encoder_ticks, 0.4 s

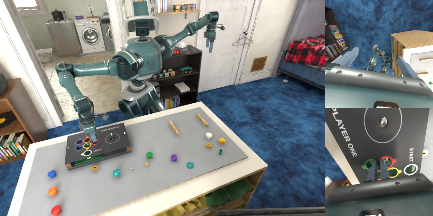R joints 84 134 -96 114 -90 79 -72, 118 -586 927, 0 0 -100, 79 -62 0, 9. L joints 128 69 -97 106 112 -114 71, 371 346 1172, 0 0 -100, 50 -86 0, 110. Torso joints 398. Base. Camera 761 -941 1573, -43 69 -58, 85 52 -2
3001,3578,960,3347,1023,2944,1226,9,3509,2833,948,3253,3328,754,2857,110,398,0,0,2048

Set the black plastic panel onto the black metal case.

3001,3574,946,3341,1020,2931,1223,0,3509,2829,948,3253,3328,755,2860,110,398,0,0,2048
